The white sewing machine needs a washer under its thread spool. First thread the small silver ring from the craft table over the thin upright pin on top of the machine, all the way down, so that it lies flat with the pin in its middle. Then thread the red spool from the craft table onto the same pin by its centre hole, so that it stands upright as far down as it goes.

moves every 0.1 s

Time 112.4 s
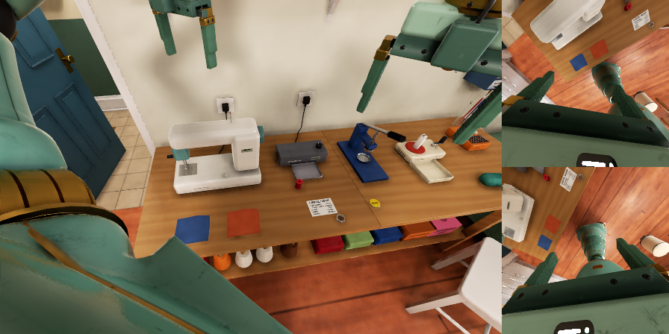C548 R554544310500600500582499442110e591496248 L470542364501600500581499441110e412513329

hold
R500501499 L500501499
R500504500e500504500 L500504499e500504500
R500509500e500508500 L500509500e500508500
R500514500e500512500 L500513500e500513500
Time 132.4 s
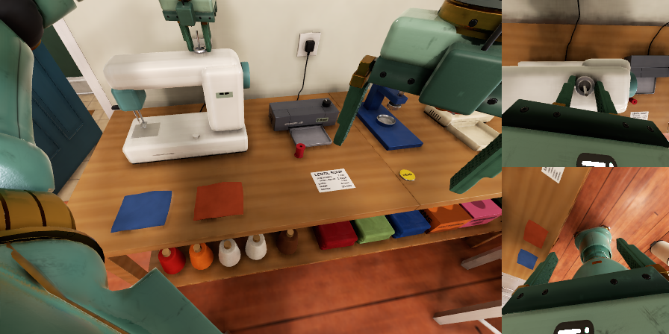C548 R540543291500600499582500442110e591493239 L468549400502594534600500493036e419514330

L500502499
hold
L500502500
hold
hold
L500500500500500500500
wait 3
L500500499500500500517
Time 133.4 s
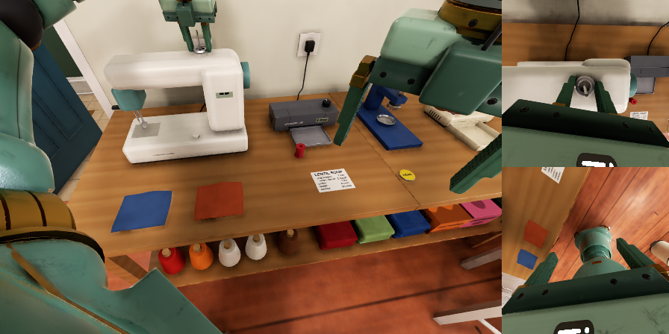C548 R540543291500600499582500442110e591493239 L468549400502594534600500493036e419515330

hold
hold
L500500500
L500499500
L500491497
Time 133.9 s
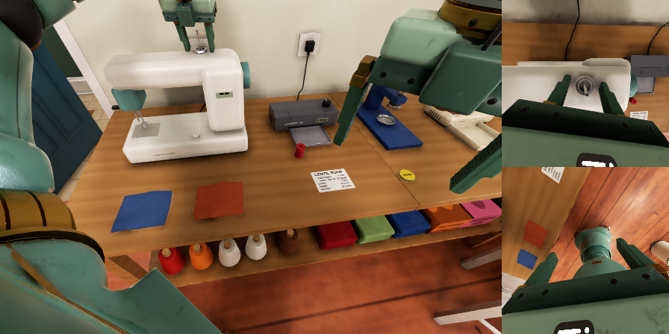C548 R540543291500600499582500442110e591493239 L468548400502594534600500493053e418515330

L500480492
L501465487
L504455483
L520463483
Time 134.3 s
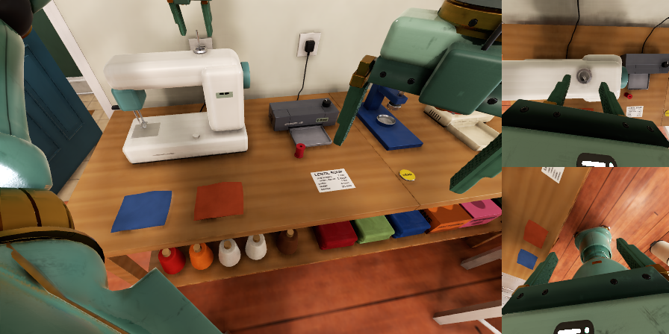C548 R540542291500600499582500442110e591493239 L469536395503594534600500493053e419510329

L539480485500502501500
L552493488500503501500
L555498489500503500500
L554504488500503500500
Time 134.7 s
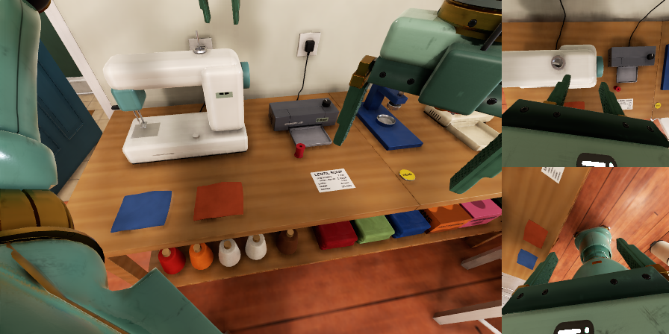C548 R540543291500600499582500442110e591493239 L488531389503594534599501490053e432503330

L552511487500504500500
L550520487501504499500
L546529488501504499500e525504505
L540536488500504499500
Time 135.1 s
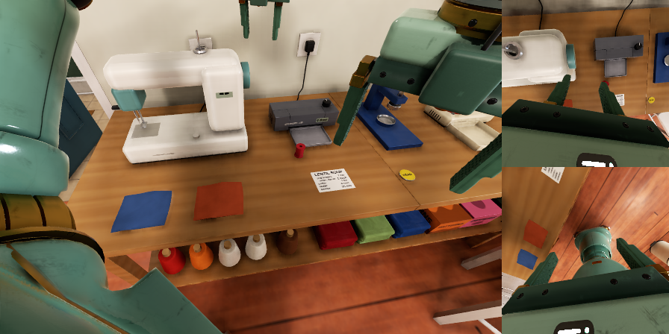C548 R540543291500600499582500442110e591493239 L509539384504594534599501485053e445503332

L535540488500503500500
L531544488500503499500
L528547488501503499500
L525548489501503499500
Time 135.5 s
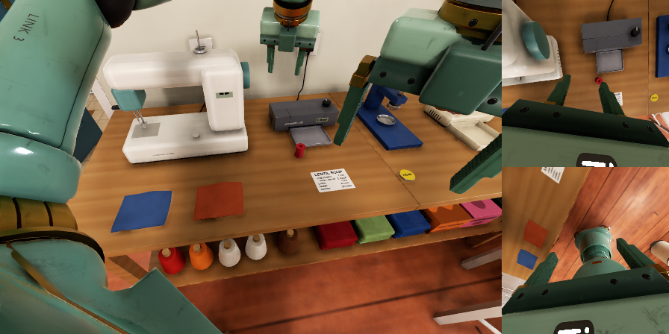C548 R540542291500600499582500442110e591493239 L523557379506594533598501481053e452509335

L523549489500503500500
L523549489500503500500
L523549488500504499500
L522549489500504499500
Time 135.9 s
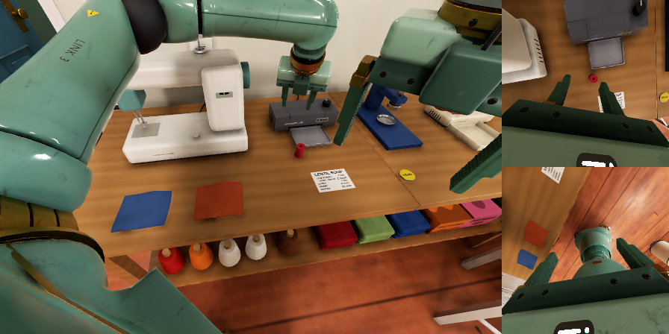C548 R540542291500600499582500442110e591493239 L533578375507594533597501476053e460519337

L520550490501503499500
L516546492501502500500e517521500
L510541495e513517499
L505531498e508516500
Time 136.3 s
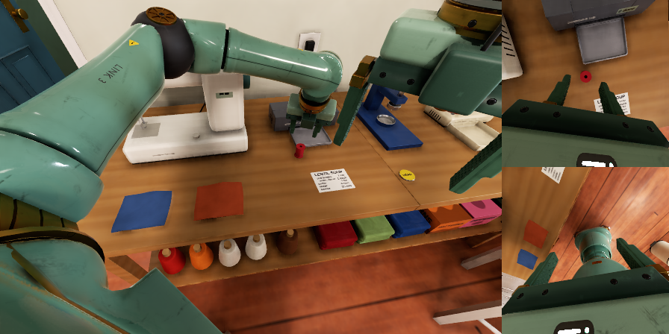C548 R540543291500600499582500442110e591493239 L540598371508594533596501474053e468528338

L501523499e503514501
L500514500e500507500
L499508500
L499503500
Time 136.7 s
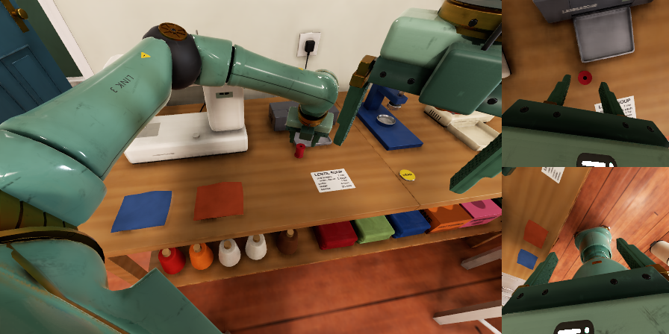C548 R540543291500600499582500442110e591493239 L541605371508594533596501473053e469532338

hold
hold
L500499499
L500499499
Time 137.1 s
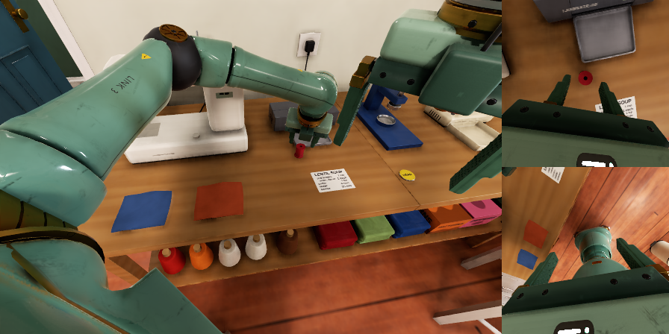C548 R540543291500600499582500442110e591493239 L541606371508594533596501473053e469532338

L500506502500501499500
L501517506
L501523507
L502522507
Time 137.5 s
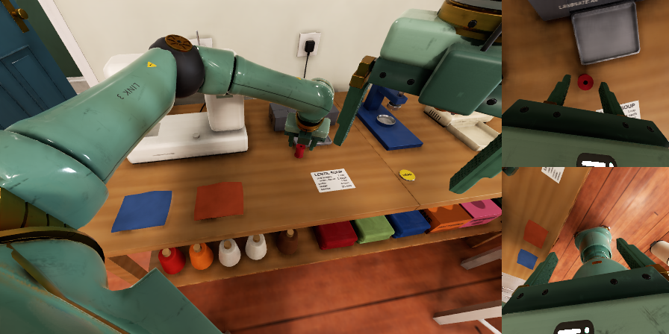C548 R540543291500600499582500442110e591493239 L541612373509594533596500473053e470536338

L501517505
L501512503
L500507502
L500503501
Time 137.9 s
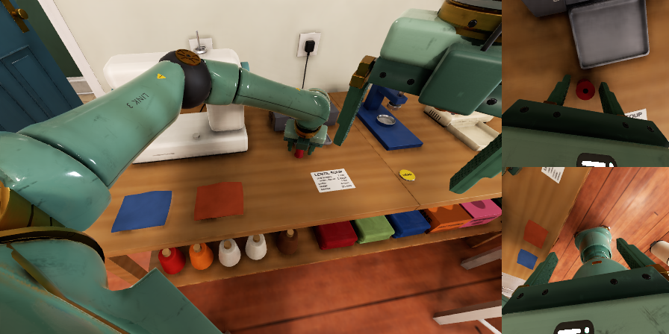C548 R540543291500600499582500442110e591493239 L542618375509594533596500473053e472541337

hold
hold
L500499500500500500460
L500499500500500500460
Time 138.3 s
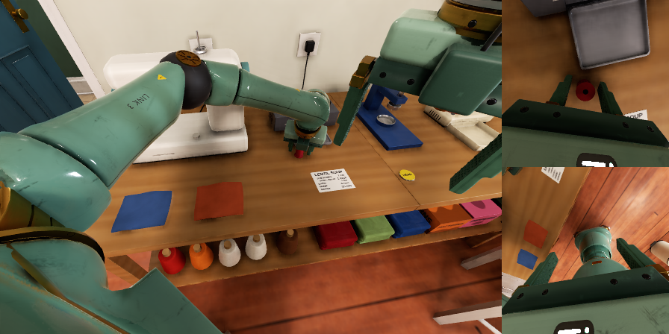C548 R540543291500600499582500442110e591493239 L542618375509594533596500473033e472541337

L500500499500500500467
hold
hold
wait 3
L499486500
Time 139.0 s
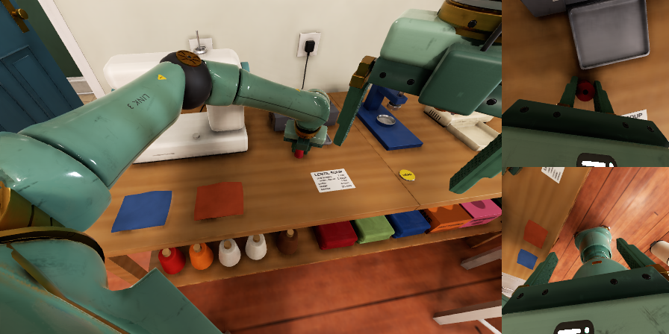C548 R540543291500600499582500442110e591493239 L542618375509594533596500473029e472541337

L498471500500499500500
L494455500500498499500
L490448498500497500500
L483445499500497500500e479465501
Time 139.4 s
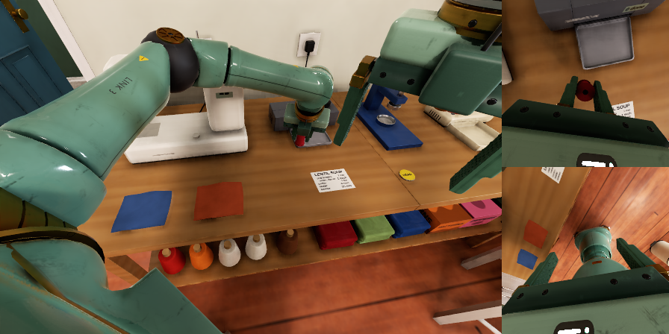C548 R540543291500600499582500442110e591493239 L540602375509594533597499475029e467532338

L479447499
L476447499499497501500
L475448499499497501500
L475448500499497501500
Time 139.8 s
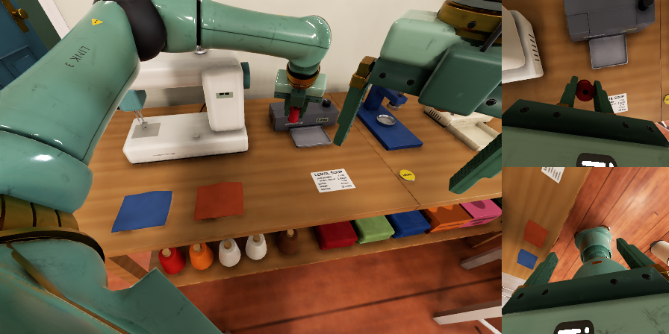C548 R540543291500600499582500442110e591493239 L530580375508594534598499478029e456519338

L474448499500497500500
L474447499500497500500
L474447499499497501500
L474448500499497501500
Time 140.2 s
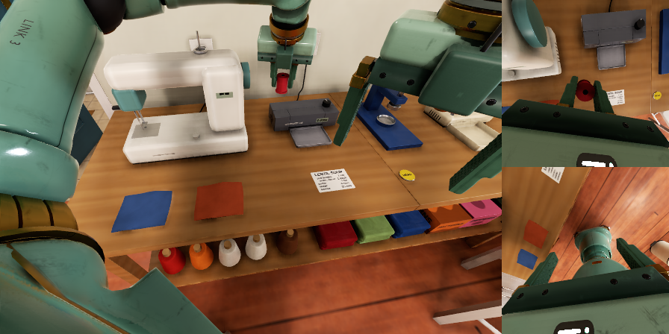C548 R540543291500600499582500442110e591493239 L520558375507594534598499482029e447509335

L473449501
L470450504500497500500
L466452506500497500500
L462458511500497501500
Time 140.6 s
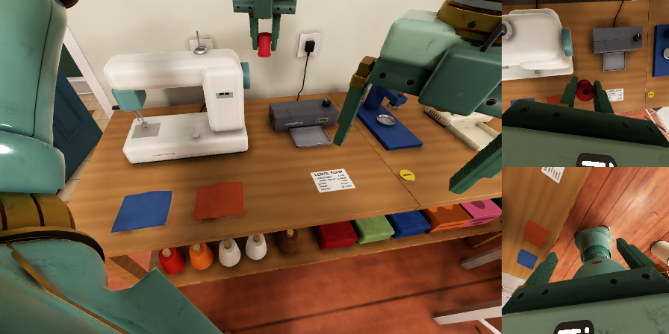C548 R540543291500600499582500442110e591493239 L507537376506594534599499485029e438502331

L458464515500497501500
L454474520500496500500
L451484525500496500500
L450492528500497501500
